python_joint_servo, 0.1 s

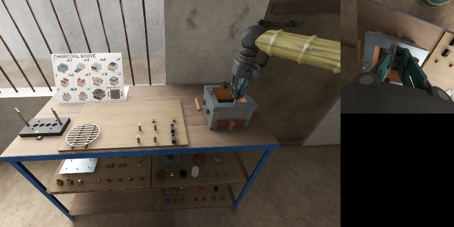R joints 121 62 66 102 -76 -91 -138, 716 -408 219, 1 -1 -100, 9 100 -1, 18. Torso joints 579. Base. Head -9 39. Camera 135 -14 617, 76 -12 -64, -15 -99 0
arm.servo_j([2.115, 1.088, 1.150, 1.786, -1.328, -1.585, -2.404])
arm.gripper.move(0.018)
torso.move(0.579)
base.move(0.000, 0.000, 0.000)
head.move(-0.151, 0.689)

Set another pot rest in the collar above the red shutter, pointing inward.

arm.servo_j([2.111, 1.088, 1.145, 1.789, -1.332, -1.576, -2.403])
arm.gripper.move(0.000)
head.move(-0.148, 0.689)
